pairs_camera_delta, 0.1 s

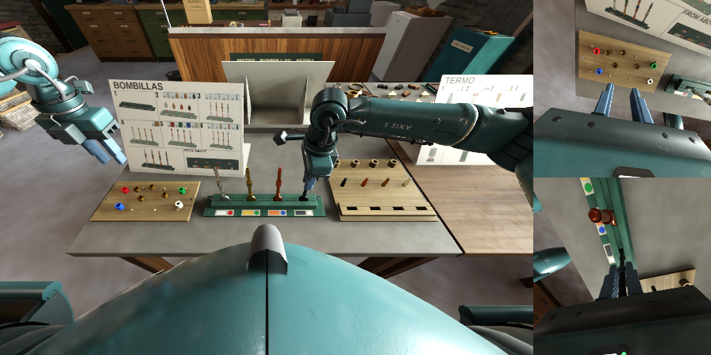R 111 13 480, 0 64 77, 1 -77 64, 15. L -377 -47 433, -1 64 77, 100 0 0, 30. Base. Head 0 50. Camera 490, 0 -64 -76

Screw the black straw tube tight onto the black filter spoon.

R: position x=+1 y=+1 z=+1 rotation rx=+0.0 ry=-11.3 rz=-13.4 grip=+13 | L: position x=+0 y=+0 z=+0 rotation rx=+0.1 ry=-0.1 rz=+0.0 | base forward=+0 left=+0 turn_left=+0.0
